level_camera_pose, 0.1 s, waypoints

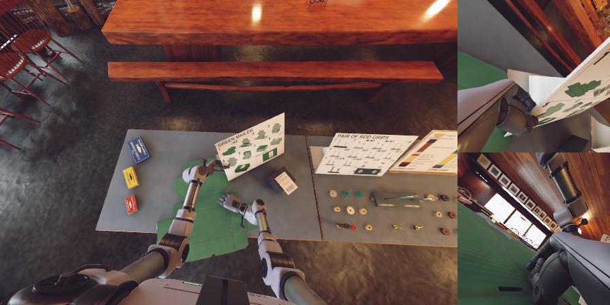R -50 958 66, -61 73 30, -66 -68 32, 0, tips 21 44 80, 21 54 127, 5 43 74, -11 40 66, -27 38 59. L -6 850 249, 97 26 -5, 15 -70 -70, 0, tips 12 -47 122, 22 -59 124, 5 -62 124, -12 -64 122, -31 -59 109. Base. Head 8 68. Camera 1766, 0 93 37, 100 0 0
R487740267439573530434432532000t500500500i500500500m500500500r500500500l500500500 L499713312597526495515430430000t500500500i500500500m500500500r500500500l500500500 B500500500 E500500

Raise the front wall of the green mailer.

R488741266440574530433433533000i499483493m500500501l500499501 L496708307599511495503441419000t509468479i499518492m500512495r500503499 E499500
